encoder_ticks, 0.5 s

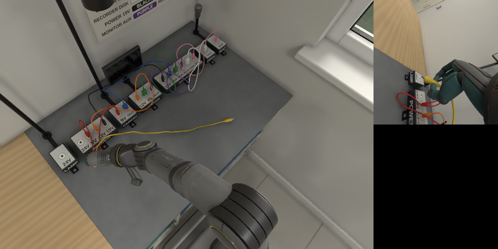R joints 10 17 11 117 -71 -31 23, 557 107 940, 53 8 -85, 50 78 38, 2, tips 15 28 91, 16 47 92, 5 38 52. Torso joints 493. Base. Camera 218 87 1655, 29 -34 -90, -70 -71 5
2161,2240,2174,3385,1235,1690,2314,2,15,28,91,16,47,92,5,38,52,493,0,0,2048

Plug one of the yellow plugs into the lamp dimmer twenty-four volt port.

2102,2322,2166,3299,1300,1682,1978,0,16,42,83,18,33,83,5,38,52,493,0,0,2048
